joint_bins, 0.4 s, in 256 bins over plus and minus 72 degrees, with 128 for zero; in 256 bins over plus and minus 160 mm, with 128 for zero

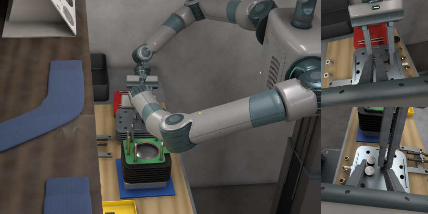R joints 51 65 -79 102 -66 44 -71, 521 -264 102, 7 71 -70, 99 -10 -1, 48. L joints 73 4 -100 84 -91 34 -22, 541 -266 141, -7 -70 -71, -100 9 1, 7. Torso joints 889. Base. Camera 796 1455 1394, -16 -80 -58, -99 15 6

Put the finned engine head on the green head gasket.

137 134 132 137 128 135 139 76 139 130 130 136 132 132 136 0 127 128 128 128
